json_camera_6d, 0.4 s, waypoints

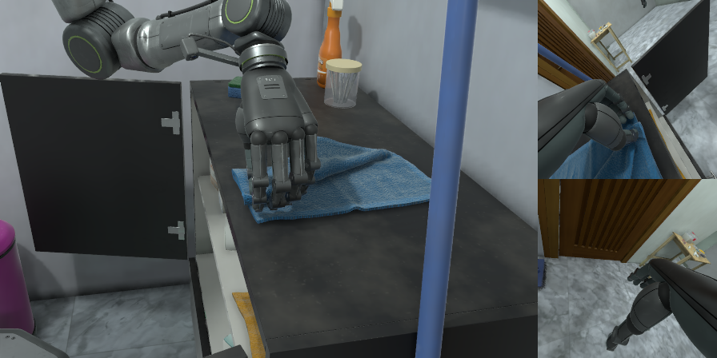R -267 306 21, -4 89 46, 88 25 -40, 114, tips 18 -13 147, 25 124 148, 5 125 149, -15 125 145, -33 123 122. L -11 19 686, -3 91 41, -25 -41 88, 22, tips 19 -34 148, 25 -73 149, 5 -74 149, -15 -73 145, -33 -76 130. Camera 1162, 4 -89 -46
{"right": {"position": [-0.267, 0.306, 0.021], "rotation": [0.469, -0.390, 0.792, 0.882, 0.248, -0.400], "gripper": 0.114, "thumb": [0.018, -0.013, 0.147], "index": [0.025, 0.124, 0.148], "middle": [0.005, 0.125, 0.149], "ring": [-0.015, 0.125, 0.145], "little": [-0.033, 0.123, 0.122]}, "left": {"position": [-0.011, 0.019, 0.686], "rotation": [-0.967, 0.081, -0.241, -0.253, -0.405, 0.879], "gripper": 0.022, "thumb": [0.019, -0.034, 0.148], "index": [0.025, -0.073, 0.149], "middle": [0.005, -0.074, 0.149], "ring": [-0.015, -0.073, 0.145], "little": [-0.033, -0.076, 0.130]}}

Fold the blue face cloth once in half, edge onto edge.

{"right": {"position": [-0.266, 0.307, 0.021], "rotation": [0.469, -0.390, 0.793, 0.882, 0.247, -0.401], "gripper": 0.114, "thumb": [0.018, -0.013, 0.147], "index": [0.025, 0.124, 0.148], "middle": [0.005, 0.125, 0.149], "ring": [-0.015, 0.125, 0.145], "little": [-0.033, 0.123, 0.122]}, "left": {"position": [-0.002, -0.026, 0.671], "rotation": [-0.948, 0.111, -0.300, -0.318, -0.401, 0.859], "gripper": 0.028, "thumb": [0.018, -0.033, 0.148], "index": [0.025, -0.078, 0.150], "middle": [0.005, -0.078, 0.149], "ring": [-0.015, -0.078, 0.145], "little": [-0.033, -0.081, 0.130]}}
